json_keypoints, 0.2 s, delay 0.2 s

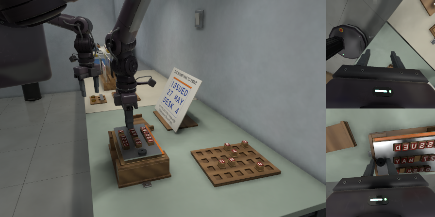R 384 -17 852, 0 0 -100, -43 -90 0, 35. L 413 319 892, 0 0 -100, 98 18 0, 60. Base. Camera -52 -665 1203, 63 69 -36, 73 -68 -1
{"right": {"points": [384.4, -16.4, 972.2, 396.0, 7.7, 852.1, 372.6, -41.7, 852.3]}, "left": {"points": [413.4, 319.9, 1011.5, 452.8, 326.6, 891.5, 374.0, 312.4, 891.6]}, "base": [0.0, 0.0, 0.000]}

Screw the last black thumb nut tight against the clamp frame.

{"right": {"points": [384.4, -16.9, 972.6, 388.5, -8.6, 852.5, 379.9, -26.6, 852.7]}, "left": {"points": [413.4, 319.8, 1011.5, 452.8, 326.6, 891.5, 374.0, 312.4, 891.6]}, "base": [0.1, 0.0, 0.000]}
